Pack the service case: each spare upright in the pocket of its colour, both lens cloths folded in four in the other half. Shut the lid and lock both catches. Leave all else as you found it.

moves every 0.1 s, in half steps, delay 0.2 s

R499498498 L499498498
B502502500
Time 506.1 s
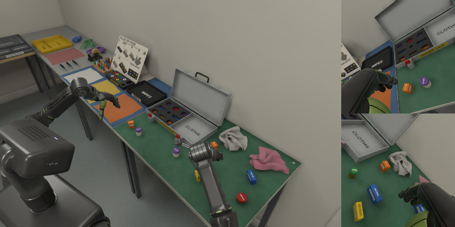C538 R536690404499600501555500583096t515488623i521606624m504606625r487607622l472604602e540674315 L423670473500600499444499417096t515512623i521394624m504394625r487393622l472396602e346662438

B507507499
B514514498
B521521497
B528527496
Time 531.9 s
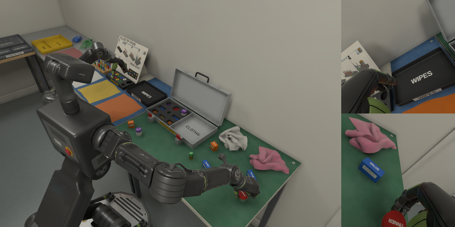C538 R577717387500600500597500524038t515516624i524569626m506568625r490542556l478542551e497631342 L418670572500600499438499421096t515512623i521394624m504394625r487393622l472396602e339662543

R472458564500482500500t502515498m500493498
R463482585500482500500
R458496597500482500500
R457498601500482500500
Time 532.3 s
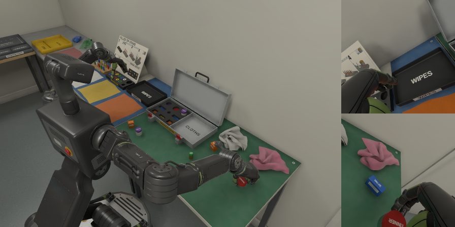C538 R573701395501600500593499537038t515516624i524568625m506568625r490543556l478542551e494628341 L418670572500600499438499421096t515512623i521394624m504394625r487393622l472396602e339662543

R455498602501482502500
R455498600502482501500
R456498597502482499500
R455498600500482500500
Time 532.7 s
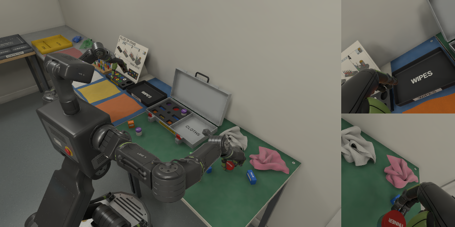C538 R564700416500600500587500549038t516516624i524568625m507568625r490543556l478542551e499632344 L418670573500600499438499421096t515512623i521394624m504394625r487393622l472396602e339662543

R455498600500482500500
R455498600500482500500
R455498600500482500500
R457496599500482500500
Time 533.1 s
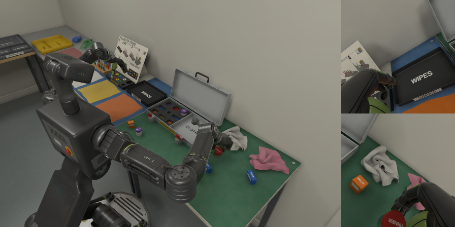C538 R555700437500600500580500560038t516516624i524568625m507568625r490543556l478542551e509644350 L418670573500600499438499421096t515512623i521394624m504394625r487393622l472396602e339662543

R457496599500482500500e539584587
R454496598502484499500e531568591
R454498598501482498500e525558597
R454500598499482498500t500514498e520550600
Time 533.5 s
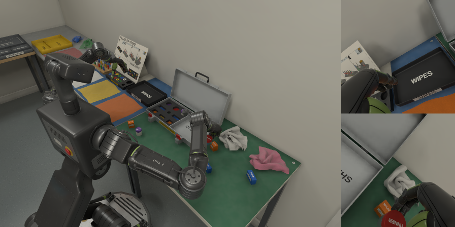C538 R545700459500600500571500570038t516516624i524568625m507568625r490543556l478542551e518664366 L418670573500600499438499421096t515512623i521394624m504394625r487393622l472396602e339662543

R456498597500482500500
R455498600500482500500
R454498598500482500500
R456496597502482499500t500510499i499495499m499496499
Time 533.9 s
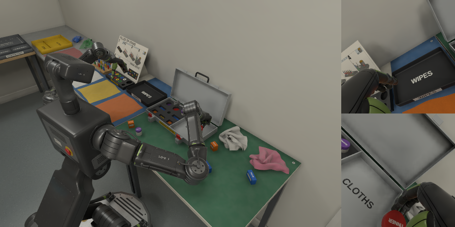C538 R536701480500600500562500579038t516516624i524568625m507568625r490543556l478542551e522675387 L418670573500600499438499421096t515512623i521394624m504394625r487393622l472396602e339662543

R456496597502482499500
R456498597502484499500t500511499m500495498
R456498597502484499500t501512498i499494499m500494498
R456498597502482499500t501514498
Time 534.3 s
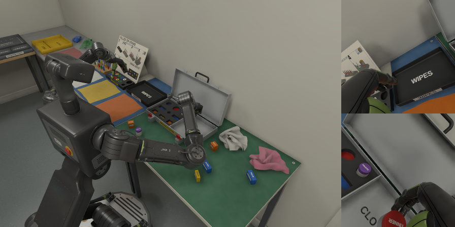C538 R526700501500600500550500586038t515516624i524569625m506568625r490543556l478542551e522678408 L418670573500600499438499421096t515512623i521394624m504394625r487393622l472396602e339662543

R456496595500482500500t501515498i499493499
R456496595502482499500i499493498m500493498e465494591
R458498595502482499500e459492590
R460504594502482499500
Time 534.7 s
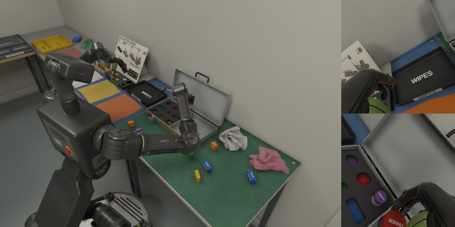C538 R517701523500600499539501592038t515516624i524569626m506568625r490543556l478542551e517677428 L418670573500600499438499421096t515512623i521394624m504394625r487393622l472396602e339662543

R468520586502482499500
R478540570502484499500
R490556553502486499500e469498540
R500560537502488499500e480492526
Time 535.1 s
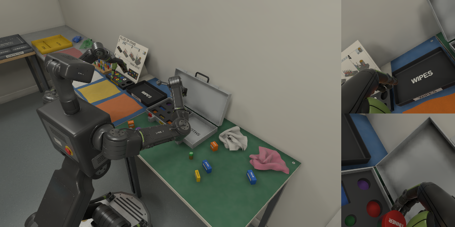C538 R508703543500600499526501597037t515516624i524569625m506568625r490543556l478542551e508675446 L418670573500600499438499421096t515512623i521394624m504394625r487393622l472396602e339662543

R504550524502490499500e488488518
R504536513e491492513
R504518505502498501500
Rt500512498i500494499m500494498
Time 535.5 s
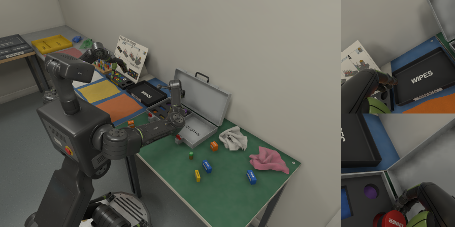C538 R506715553501600499516501599037t515516624i524569625m506568625r490543556l478542551e502673453 L418670573500600499438499421096t515512623i521394624m504394625r487393622l472396602e339662543

Rt500510499i500495499m500495498
hold
hold
hold
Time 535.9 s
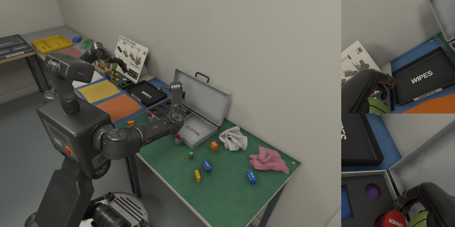C538 R507717554500600500515500599038t515516624i524569625m506568625r490543556l478542551e502673454 L418670573500600499438499421096t515512623i521394624m504394625r487393622l472396602e339662543

R501498496
R502498493
hold
hold
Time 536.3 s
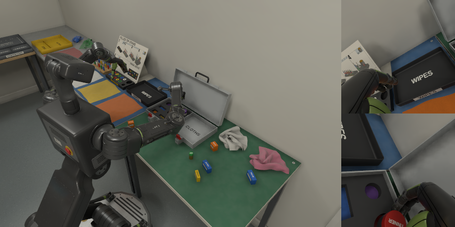C538 R507717554500600500515500599038t515515625i524568625m506568625r490543556l478542551e502673454 L418670573500600499438499421096t515512623i521394624m504394625r487393622l472396602e339662543

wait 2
R498498499
R496500499
R496504499
R498506499
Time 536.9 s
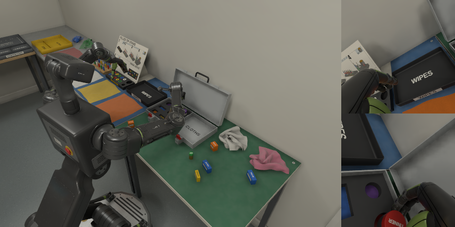C538 R507718554500600500515500599038t515515625i524568625m506568625r490543556l478542551e502673453 L418670573500600499438499421096t515512623i521394624m504394625r487393622l472396602e339662543

R498506499
R499508498
R499508496
R499508496e501494502
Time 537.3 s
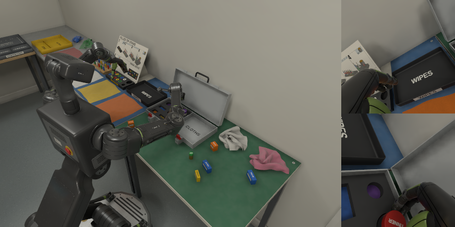C538 R506719554500600500515500599038t515515625i524568625m506568625r490543556l478542551e502674454 L418670573500600499438499421096t515512623i521394624m504394625r487393622l472396602e339662543

R499506498e501490502
R501504498e501492504
Re499498502
R501500496
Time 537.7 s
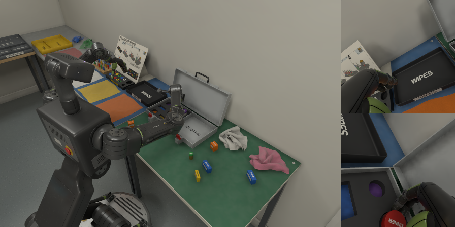C538 R506722554500600500515500599038t515515625i524568625m506568625r490543556l478542551e502673453 L418670573500600499438499421096t515512623i521394624m504394625r487393622l472396602e339662543

hold
hold
Rt502511499m500496499
hold
Rt498489499i500499500m499500500l501500500
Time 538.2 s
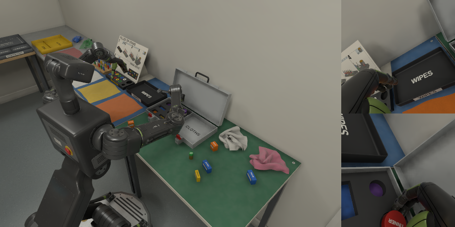C538 R506722554500600500515500599038t515515625i524568625m506568625r490543556l478542551e502673453 L418670573500600499438499421096t515512623i521394624m504394625r487393622l472396602e339662543

Rt497488499i500499500m499500500
Rt498489499
Ri500500499m501500500
Rt500501500i500500499
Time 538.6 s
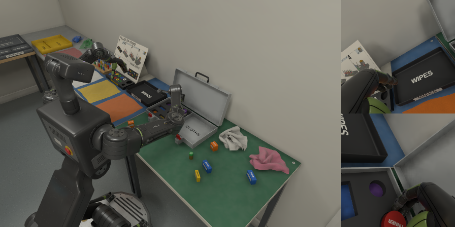C538 R506722554500600500515500599045t514508624i524568625m506567625r490543556l478542551e502673453 L418670573500600499438499421096t515512623i521394624m504394625r487393622l472396602e339662543

Rt500504501i500499500
Ri500499501
hold
hold
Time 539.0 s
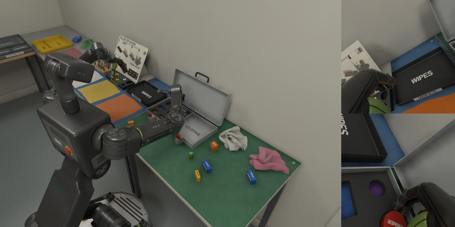C538 R506722554500600500515500599048t513505624i524569625m507568625r490543556l478542551e502673453 L418670573500600499438499421096t515512623i521394624m504394625r487393622l472396602e339662543

hold
R499478496500504500500
R499452496500508500500
R501424496500514500500
R504414491500518500500
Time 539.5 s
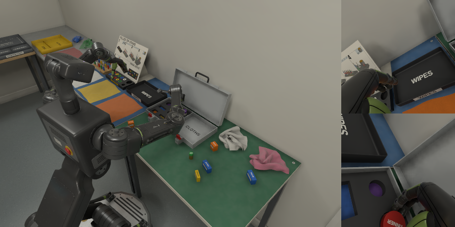C538 R506722554500600500516500599046t513507625i524569626m507568625r490543556l478542551e502672453 L418670573500600499438499421096t515512623i521394624m504394625r487393622l472396602e339662543

R515426473500520500500t501502500
R530448450500520500500t501503500
R546474425500520500500
R552490411500520500500
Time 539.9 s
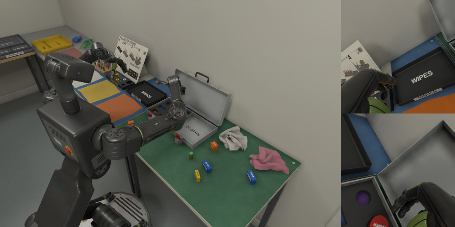C538 R507705552501600500528500596045t513508625i524568626m507568625r490543556l478542551e506665452 L418670573500600499438499421096t515512623i521394624m504394625r487393622l472396602e339662543

R557498405500520500500e545512421
R555498406498520501500e537512423
R555500406498522501500
R555500406499522502500
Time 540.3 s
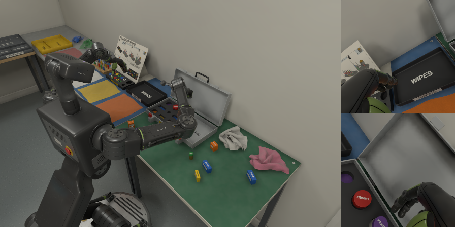C538 R518702535501600501542499591043t514510625i524568626m507568625r490543556l478542551e516665436 L418670573500600499438499421096t515512623i521394624m504394625r487393622l472396602e339662543

R555498406501520502500
R557498405500520500500
R557498405498520501500
R555496408498520501500
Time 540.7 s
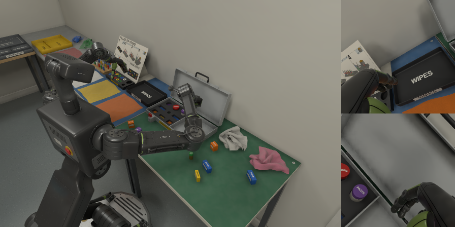C538 R530702515500600500556499583043t514510625i524568626m507568625r490543556l478542551e523666418 L418670573500600499438499421096t515512623i521394624m504394625r487393622l472396602e339662543

R554498408500520500500
R555498406500520500500
R555498406500522500500
R555498408500522500500
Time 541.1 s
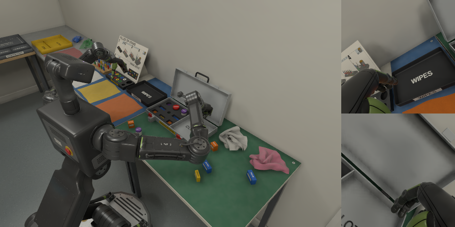C538 R543701495501600500568499573043t514510625i524568626m507568625r490543556l478542551e525665401 L418670573500600499438499421096t515512623i521394624m504394625r487393622l472396602e339662543

R555498408498520501500
R555496408498520501500
R554498408500520500500
R554498408500520500500
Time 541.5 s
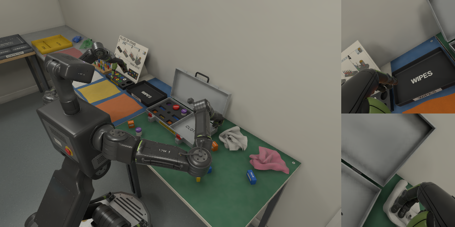C538 R555701476501600500579500562043t514510625i524568626m507568625r490543556l478542551e524662384 L418670573500600499438499421096t515512623i521394624m504394625r487393622l472396602e339662543

R555496406500522500500
R555496408500522500500
R554498408500520500500
R554498408500520500500
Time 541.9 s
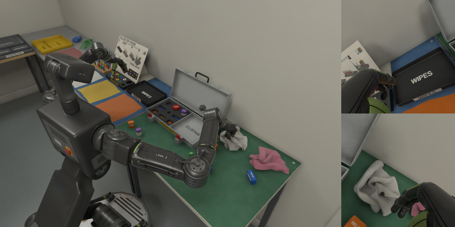C538 R568701456500600500587500549043t514510625i524568626m507568625r490543556l478542551e521659371 L418670573500600499438499421096t515512623i521394624m504394625r487393622l472396602e339662543

R555498406500520500500
R554498408500520500500
R553504413499522498500
R548514420499522498500
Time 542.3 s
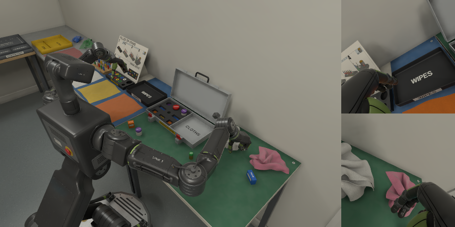C538 R580701436500600500594500535043t514510625i524568626m507568625r490543556l478542551e517656362 L418670573500600499438499421096t515512623i521394624m504394625r487393622l472396602e339662543

R541530437500518500500
R531542454500514500500
R521540471499512498500
R514530482499508498500
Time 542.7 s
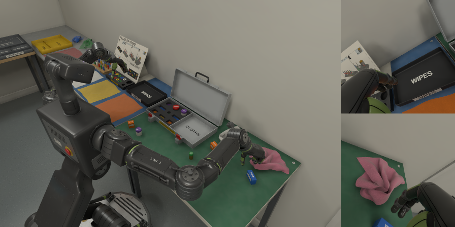C538 R591705420500600500598500520043t514510625i524568626m507568625r490543556l478542551e514654358 L418670573500600499438499421096t515512623i521394624m504394625r487393622l472396602e339662543

R506514490499504498500
hold
hold
hold
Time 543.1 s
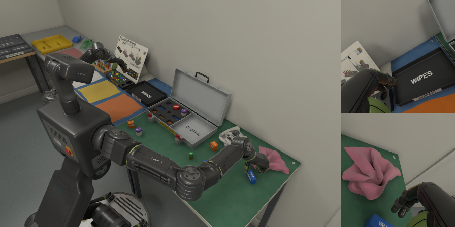C538 R595713415500600500599500514043t514510625i524568626m507568625r490543556l478542551e515655359 L418670573500600499438499421096t515512623i521394624m504394625r487393622l472396602e339662543

R498498501
hold
R497498503
R495496504
hold
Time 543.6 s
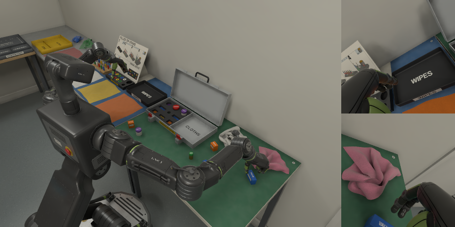C538 R595713415501600500599499514043t514510625i524568626m507568625r490543556l478542551e515655359 L418670573500600499438499421096t515512623i521394624m504394625r487393622l472396602e339662543

hold
hold
R498504499t501508500i499507500m499508500r500498507l501498506
R498512499501502502500
R498520499
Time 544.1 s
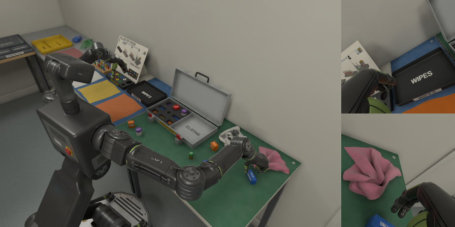C538 R595713416501600500599499514043t514510625i524568626m507568625r490543556l478542551e515655359 L418670573500600499438499421096t515512623i521394624m504394625r487393622l472396602e339662543

R496526499r500500502
R496528499r500500502l500500502
R496526499r500500502
R498520499r500500502l500500502
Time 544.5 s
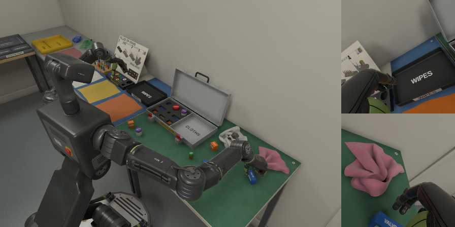C538 R595718415499600500599501513042t515518625i523575626m506575625r490541563l479540557e515656359 L418670573500600499438499421096t515512623i521394624m504394625r487393622l472396602e339662543

R498512499l500499501
R498504501r500499501
hold
hold
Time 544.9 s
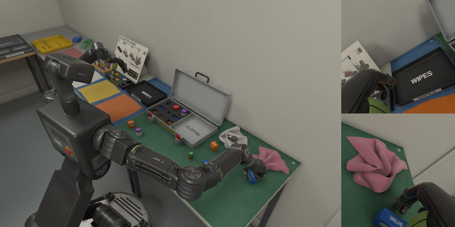C538 R595723415499600500599501513042t515518625i523575626m506575625r490541565l479539559e515657360 L418670573500600499438499421096t515512623i521394624m504394625r487393622l472396602e339662543

hold
hold
hold
R498494499
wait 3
Rt500506500i500494500m500495500
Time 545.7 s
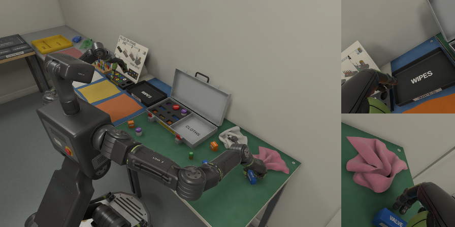C538 R595722415500600500599500513042t515518625i523575626m506575625r490540566l479539559e515657360 L418670573500600499438499421096t515512623i521394624m504394625r487393622l472396602e339662543

hold
Rt500505500i500494500m500495500
Rt500505500i500494500m500495500
Rt500505500i500494500m500495500
Rt500505500i500493500m500495500
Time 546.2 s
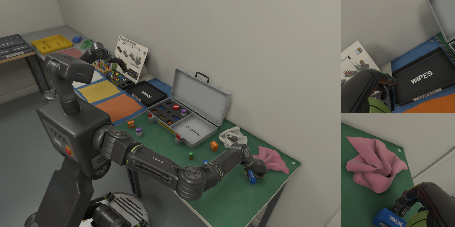C538 R595722415500600500599500513030t515524625i523568626m506570625r490540566l479539559e515657360 L418670573500600499438499421096t515512623i521394624m504394625r487393622l472396602e339662543

Rt500505500i500493500m500495500
Rt500505499i500498499m500495500
Rt500500499m500495500
Rt500504499i500495499m500499500
